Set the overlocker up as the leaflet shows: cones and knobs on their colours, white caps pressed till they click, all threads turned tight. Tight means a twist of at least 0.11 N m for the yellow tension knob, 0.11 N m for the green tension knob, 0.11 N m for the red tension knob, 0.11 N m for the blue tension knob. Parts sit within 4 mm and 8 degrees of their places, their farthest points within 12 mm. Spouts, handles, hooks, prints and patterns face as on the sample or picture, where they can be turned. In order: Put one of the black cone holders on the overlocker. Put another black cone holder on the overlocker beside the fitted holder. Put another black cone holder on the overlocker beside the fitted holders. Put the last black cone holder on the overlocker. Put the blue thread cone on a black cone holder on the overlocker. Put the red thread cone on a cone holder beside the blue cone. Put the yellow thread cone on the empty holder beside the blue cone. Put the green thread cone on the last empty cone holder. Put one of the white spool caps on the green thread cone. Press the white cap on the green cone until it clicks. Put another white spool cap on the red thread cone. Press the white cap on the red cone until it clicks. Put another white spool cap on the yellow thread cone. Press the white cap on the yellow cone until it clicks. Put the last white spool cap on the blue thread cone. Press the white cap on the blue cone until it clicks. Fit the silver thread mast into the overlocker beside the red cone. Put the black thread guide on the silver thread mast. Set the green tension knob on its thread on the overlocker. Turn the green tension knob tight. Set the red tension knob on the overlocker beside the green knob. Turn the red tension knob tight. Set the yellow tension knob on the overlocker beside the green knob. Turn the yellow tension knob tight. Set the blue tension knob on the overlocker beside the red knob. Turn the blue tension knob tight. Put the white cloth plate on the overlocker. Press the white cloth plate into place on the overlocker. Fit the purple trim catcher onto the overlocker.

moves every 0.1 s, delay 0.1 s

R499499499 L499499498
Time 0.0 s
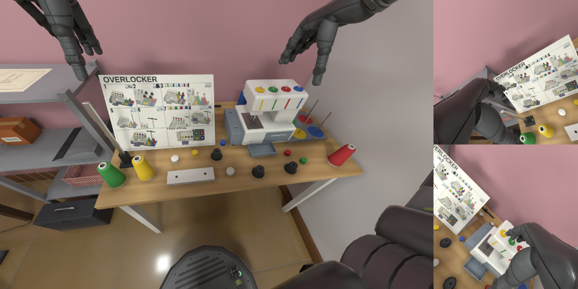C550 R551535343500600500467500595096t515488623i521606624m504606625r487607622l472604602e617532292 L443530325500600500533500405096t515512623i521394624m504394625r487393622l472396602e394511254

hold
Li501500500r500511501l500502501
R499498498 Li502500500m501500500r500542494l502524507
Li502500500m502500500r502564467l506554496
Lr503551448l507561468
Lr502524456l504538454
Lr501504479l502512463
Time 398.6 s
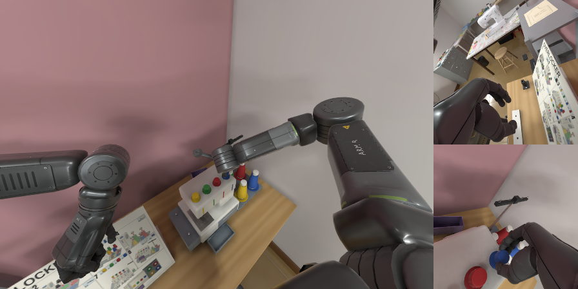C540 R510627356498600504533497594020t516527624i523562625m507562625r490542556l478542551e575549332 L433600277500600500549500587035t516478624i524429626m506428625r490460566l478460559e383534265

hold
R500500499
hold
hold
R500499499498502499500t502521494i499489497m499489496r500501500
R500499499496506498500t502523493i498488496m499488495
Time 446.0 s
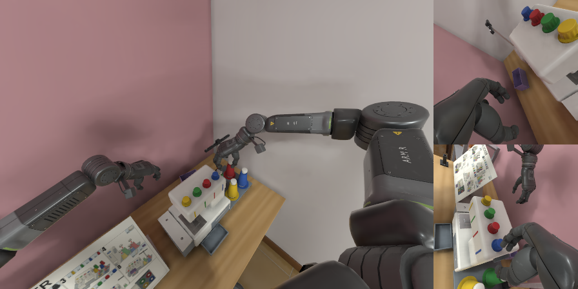C540 R510617356500600500400500491034t514522624i524571626m506571625r490541566l479539560e596546322 L427630345481597513437499422052t515487624i524419626m507420625r490460566l478461560e379587255

B508505434
B507504442
B506503454
B504502468
B502501484
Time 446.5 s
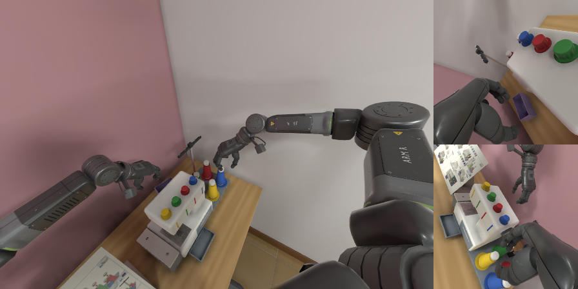C540 R510617356500600500400500491034t514522624i524571626m506571625r490541566l479539560e597546321 L428630345481597513437498422052t515487624i524419626m507420625r490460566l478461560e380587254

hold
hold
hold
hold
hold
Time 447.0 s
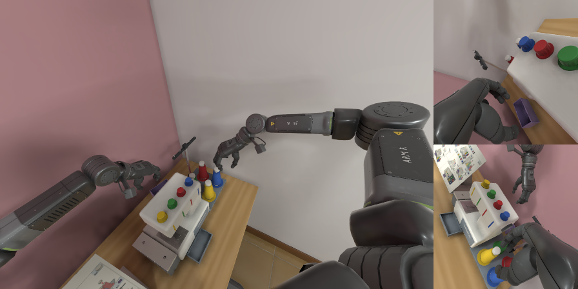C540 R510617356500600500400500491034t514522624i524571626m506571625r490541566l479539560e596546321 L427630345481597513437498422052t515487624i524419626m507420625r490460566l478461560e379587255

L496504503t500497500i500504500m500503500
L492513507t500491500i500510500m500509500
L488525511501501500500t500489500i500512500m500511500
L485533515502502501500t500497500i500502500m500501500
L482538517t501486497i499507498m499506498r500500498l501499498
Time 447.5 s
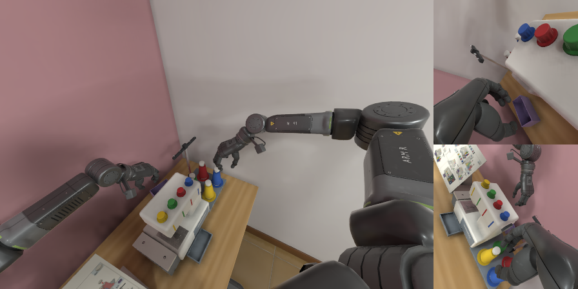C540 R510617356500600500400500491034t514522624i524571626m506571625r490541566l479539560e596546321 L423640350481597514436499423034t515478625i524429626m507429625r490460566l478461560e382591255

L481538518501502500500t500498500i500503500m500503500r501500500l501500500
L481538518502502500500t500498500r500500501
L482539517t500497500i500501500m500501500r500500501
L485539514501501501500t501482495i499509498m499507498r500500497l500500498
L489537511501501501500t499501500i500499500m500500501r500500499l499500500
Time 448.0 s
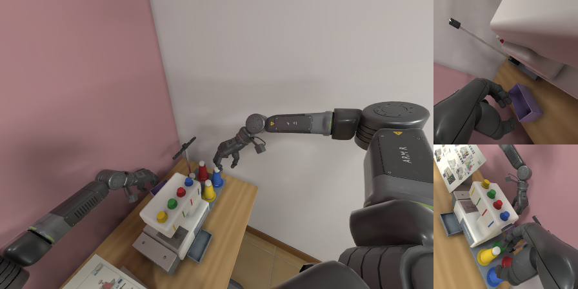C540 R510617356500600500400500491034t514522624i524571626m506571625r490541566l479539560e596546321 L413662360481597516434499425019t516468623i524435625m506433624r490460566l479461559e390598261

L494529505l500500501
L498521501t499511503i500495501r500500502
L499510499m500499500
hold
hold
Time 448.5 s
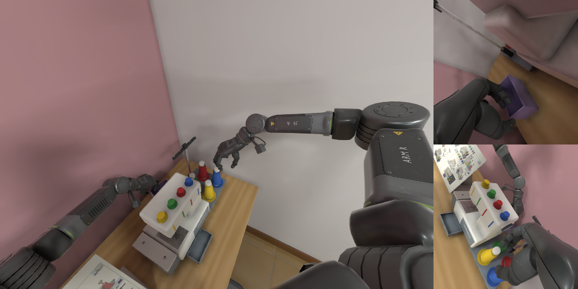C540 R510617356500600500400500491034t514522624i524571626m506571625r490541566l479539560e596546321 L411672361481597517434500425027t515474625i523432625m506432625r490460566l479461560e395601263

hold
L500507499t500496500i500502500m500503500
L501514499t500493500i500504500m500505500
L501518498i500504500
L500517499t500495500i500505500m500505500
L500514499501500500500t500495500i500505500m500505500
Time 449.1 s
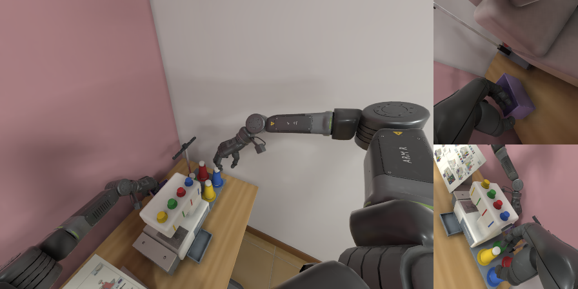C540 R510617356500600500400500491034t514522624i524571626m506571625r490541566l479539560e596546321 L411677361480597517434500425018t515469625i523435625m506437625r490460566l479461560e398603264

L500509499t500495500i500505500m500505500
L500504498t500495500i500505500m500505500
Lt500495500i500505500m500505500
L500499499t500495500i500505500m500505500
Lt500495500i500505500m500505500
